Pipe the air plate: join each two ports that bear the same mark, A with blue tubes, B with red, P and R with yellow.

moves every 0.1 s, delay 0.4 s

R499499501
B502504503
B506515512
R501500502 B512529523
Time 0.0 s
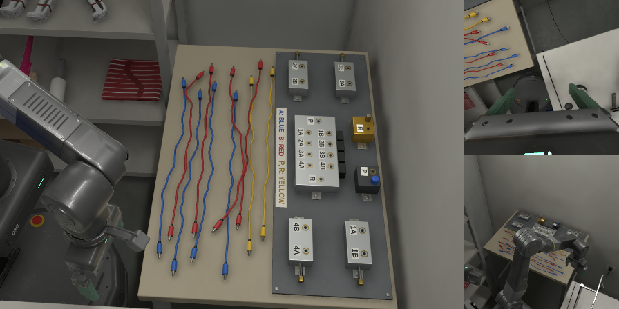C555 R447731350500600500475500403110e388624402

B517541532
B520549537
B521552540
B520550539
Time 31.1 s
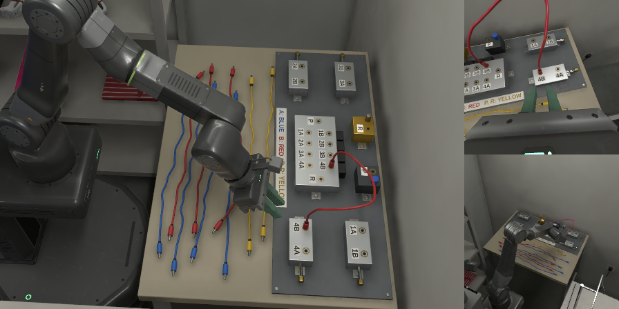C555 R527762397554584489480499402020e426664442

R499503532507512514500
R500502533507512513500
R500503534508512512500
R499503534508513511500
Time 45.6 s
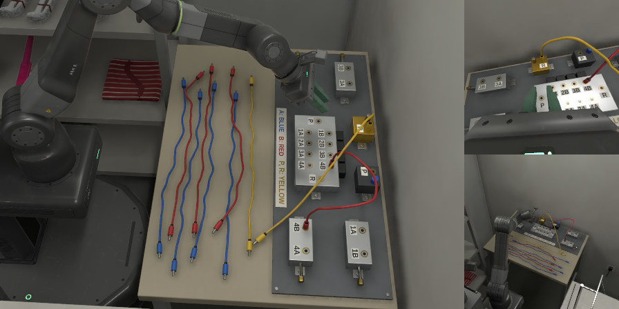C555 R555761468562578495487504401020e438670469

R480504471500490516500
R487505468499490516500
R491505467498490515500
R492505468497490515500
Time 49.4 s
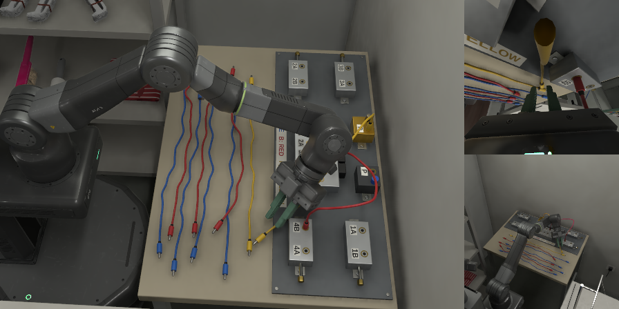C555 R524779397452576457567500426020e470701446

R498504499
R499502500
hold
R499500500500500500480
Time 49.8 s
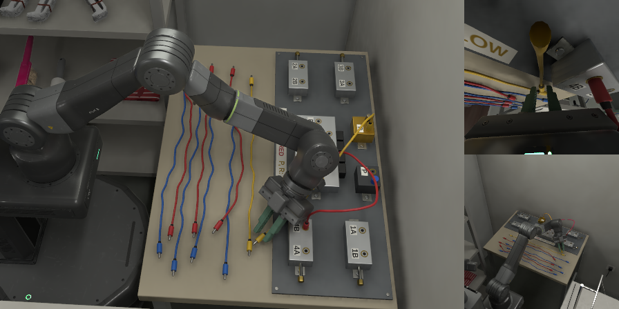C555 R518785391452576457566500425020e469699443

hold
hold
hold
hold
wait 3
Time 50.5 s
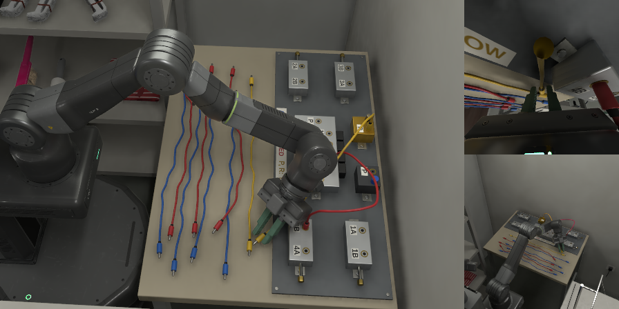C555 R518786391452577457566500425020e469699443

R500493500500501499500
R500485500502501498500
R499478500505503494500
R499475501509505489500
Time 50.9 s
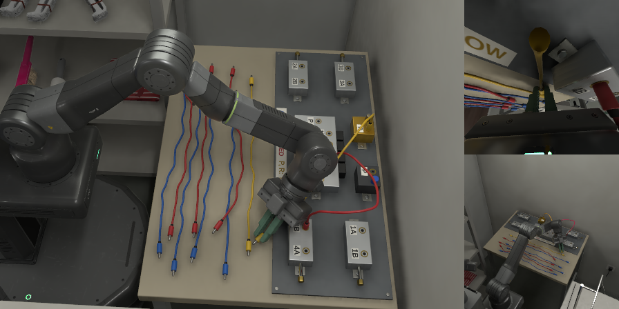C555 R518786391452577457566500425010e469700443

R500476504510507487500
R502479507510507486500
R504481509510506486500
R504482512510506486500
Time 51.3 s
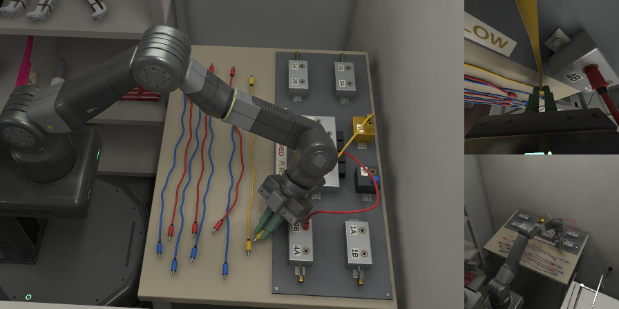C555 R518781391454580461564500424010e466696442

R504485514509507485500
R505487515509507485500
R506489517509506485500
R506491518508506485500
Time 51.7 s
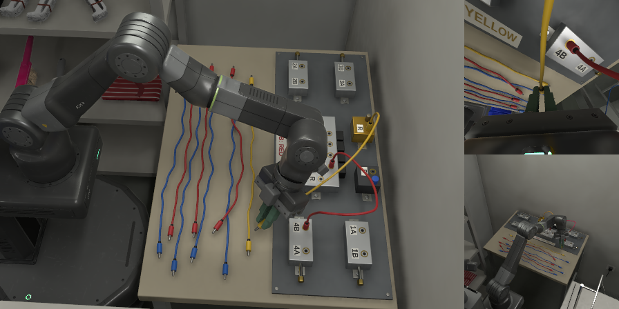C555 R519771394469593479557500418010e457686440

R506492519508507485500
R506494519508507484500
R507495519507507484500
R508494519506506484500
